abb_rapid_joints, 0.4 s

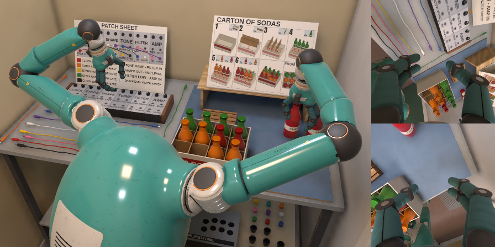R joints 137 79 -92 93 -70 94 -42, 536 -274 232, 9 -2 -100, -10 -99 1, 57, tips 0 -38 146, 12 36 146, -12 37 146. L joints 144 124 -69 136 -57 106 46, 293 353 277, 28 -2 -96, 96 -4 28, 49, tips 0 34 145, 12 -32 147, -12 -33 146. Torso joints 392. Base. Camera -398 -539 955, 60 49 -63, 62 -79 -2
T_ROB_R: MoveAbsJ [137.2,78.7,-91.6,92.7,-70.0,94.3,-41.7], vmax, fine, tool0;
T_ROB_R: g_MoveTo 57.4;
T_ROB_R: Set_thumb [0.0,-38.0,145.5];
T_ROB_R: Set_index [11.5,36.4,146.4];
T_ROB_R: Set_middle [-11.5,36.7,146.4];
T_ROB_L: MoveAbsJ [144.3,124.5,-69.1,135.6,-56.5,105.9,45.9], vmax, fine, tool0;
T_ROB_L: g_MoveTo 49.4;
T_ROB_L: Set_thumb [0.0,33.8,145.4];
T_ROB_L: Set_index [11.5,-32.4,146.6];
T_ROB_L: Set_middle [-11.5,-32.9,146.4];
Set_torso [391.7];
Set_base [0.0,0.0,0.0];

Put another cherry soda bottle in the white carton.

T_ROB_R: MoveAbsJ [137.2,78.6,-91.6,92.6,-70.0,94.3,-41.7], vmax, fine, tool0;
T_ROB_R: g_MoveTo 57.8;
T_ROB_R: Set_thumb [0.0,-37.5,145.7];
T_ROB_R: Set_index [11.5,36.7,146.5];
T_ROB_R: Set_middle [-11.5,36.6,146.3];
T_ROB_L: MoveAbsJ [144.3,124.4,-69.1,135.6,-56.7,105.9,45.9], vmax, fine, tool0;
T_ROB_L: g_MoveTo 49.7;
T_ROB_L: Set_thumb [0.0,33.9,145.4];
T_ROB_L: Set_index [11.5,-32.5,146.3];
T_ROB_L: Set_middle [-11.5,-33.0,146.3];
Set_base [-25.3,-59.0,12.1];
